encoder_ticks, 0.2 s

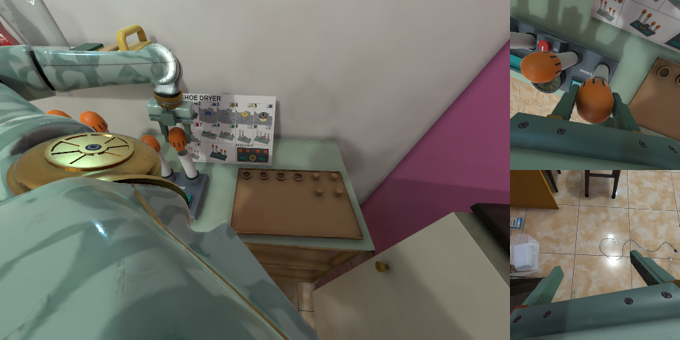R joints -20 1 54 29 117 20 118, -203 -455 516, -41 -42 -81, -84 51 16, 110. L joints 75 117 -77 121 125 -107 92, 211 559 1038, -12 9 -99, 79 -59 -15, 52. Torso joints 360. Base. Head 50 49. Camera 109 60 1393, 43 50 -75, 76 -65 0
1823,2058,2666,2378,3384,2281,3392,110,2907,3382,1173,3421,3468,833,3092,52,360,0,0,2048,2613,2603

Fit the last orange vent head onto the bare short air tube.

1823,2058,2666,2377,3384,2280,3393,110,2914,3385,1155,3428,3447,857,3085,42,360,0,0,2048,2613,2603
